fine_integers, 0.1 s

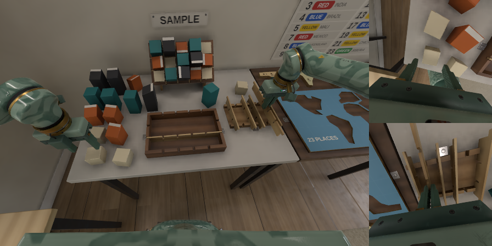R 582 -346 63, 1 0 -100, -9 100 0, 4. L 378 316 100, 0 1 -100, 14 -99 -1, 62. Base. Camera 170 -1 528, 57 0 -82, -1 -100 0
58183,-34641,6305,-1480,31288,34,400,37830,31571,10040,-31252,-2136,18,6168,0,0,0

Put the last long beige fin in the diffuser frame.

57753,-32740,11548,-2852,31287,49,0,37810,31592,10041,-31255,-2137,13,6168,-4,1,0
